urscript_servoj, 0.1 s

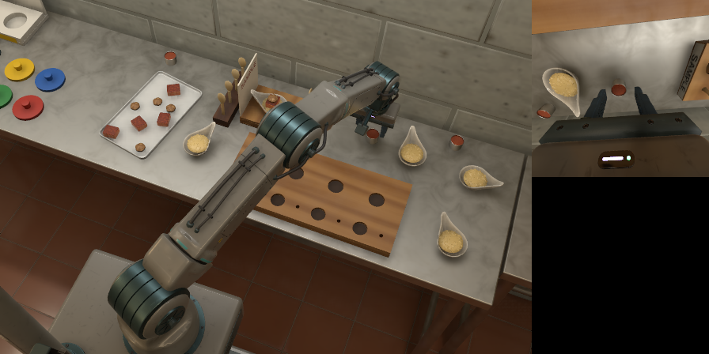R joints 26 63 6 57 -3 52 -19, 721 -269 66, 16 -2 -99, 5 100 -1, 51. Torso joints 554. Base. Camera -218 -333 1279, 50 19 -85, 34 -94 -1
servoj([0.4510, 1.0967, 0.1102, 0.9891, -0.0610, 0.9017, -0.3247])
rq_move(138)
set_torso([0.554])
set_base([0.000, 0.000, 0.0000])

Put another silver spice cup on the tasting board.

servoj([0.4527, 1.1490, 0.1102, 0.9056, -0.0614, 0.9249, -0.3328])
set_base([0.000, 0.000, 0.0001])
